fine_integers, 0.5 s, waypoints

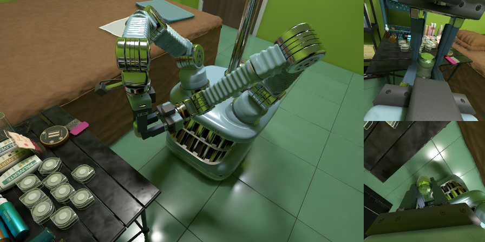R 572 -11 111, 0 -1 -100, -47 -88 1, 39. L 567 -9 76, 92 -37 -14, -37 -93 0, 38. Camera 863 337 577, -58 -39 -71, -62 78 8
57213,-1080,11083,30422,-7533,-31,3906,56746,-852,7562,21655,-4171,18761,3784

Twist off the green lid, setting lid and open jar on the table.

57258,-1064,11655,31321,-556,-13,2908,56803,-837,7583,21672,-4193,18753,0
